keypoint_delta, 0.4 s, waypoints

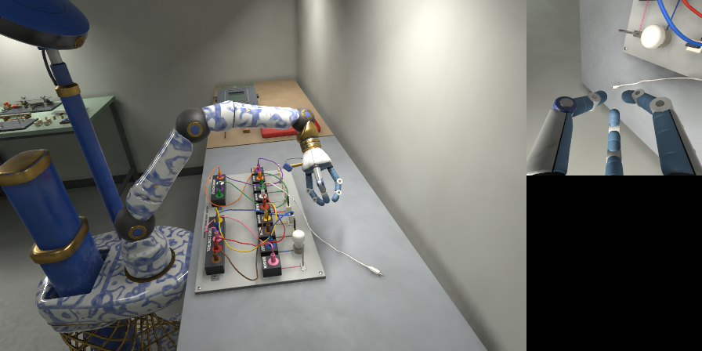R 144 532 727, 20 70 -69, 27 63 73, 26, tips 0 -21 146, 18 11 147, -18 10 147. Base. Camera 702, -4 52 85, 100 7 0

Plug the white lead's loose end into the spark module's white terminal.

R526572429595459515547483503t500500500i500499500m500499500 B500500500
